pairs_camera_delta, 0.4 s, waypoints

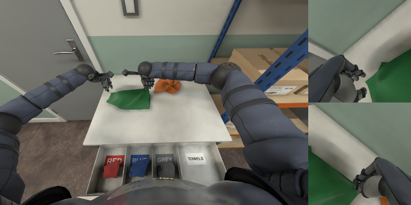R -54 -99 682, 0 66 75, -1 -75 66, 0, tips 15 42 124, 22 52 126, 3 50 126, -13 47 122, -28 49 109. L -300 -95 687, 0 64 77, 1 77 -64, 24, tips 12 -25 123, 25 -63 129, 2 -65 126, -13 -65 122, -28 -67 110. Base. Head -5 52. Camera 1355, 0 -62 -79

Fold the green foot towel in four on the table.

R: thumb thumb_x=+5 thumb_y=+37 thumb_z=-20 index index_x=-4 index_y=-23 index_z=-11 middle middle_x=+2 middle_y=-12 middle_z=-6 ring ring_x=+0 ring_y=+0 ring_z=+0 little little_x=+0 little_y=+0 little_z=+0 | L: position x=+2 y=+4 z=+16 rotation rx=+1.7 ry=+0.4 rz=-0.3 grip=+16 thumb thumb_x=+2 thumb_y=+6 thumb_z=+0 index index_x=-2 index_y=-11 index_z=-2 middle middle_x=+2 middle_y=-9 middle_z=-1 ring ring_x=+0 ring_y=-9 ring_z=-1 little little_x=+1 little_y=-8 little_z=-1 | base forward=+0 left=+0 turn_left=+0.0 | head pan=+0.1 tilt=+0.0
